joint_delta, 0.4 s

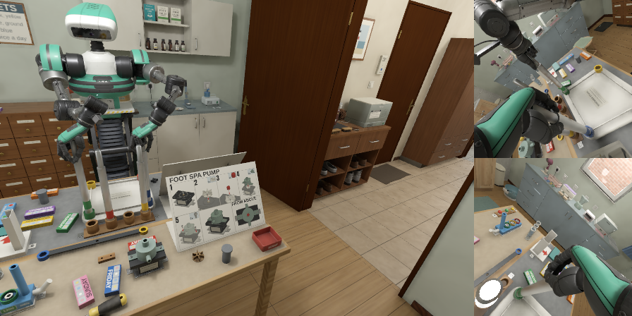R joints 49 -9 -20 63 -31 -114 87, 574 -146 314, 1 -1 -100, 18 -98 1, 0, tips 25 45 120, 24 53 125, 5 58 126, -10 43 56, -22 42 51. L joints 78 27 -80 54 113 -72 -70, 569 102 314, 0 0 -100, 1 100 0, 18, tips 19 -29 124, 24 -63 125, 4 -62 125, -10 -43 56, -22 -42 51. Torso joints 417. Base. Camera 1572 -29 772, -77 46 -44, 48 87 8

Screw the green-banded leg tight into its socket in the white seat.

R504497502492504499498541t489472504i500521500m501518499r501497509l501498506 L500495501493502496493505t500502500i500497500m500498500r500500500l500500500 B500500500
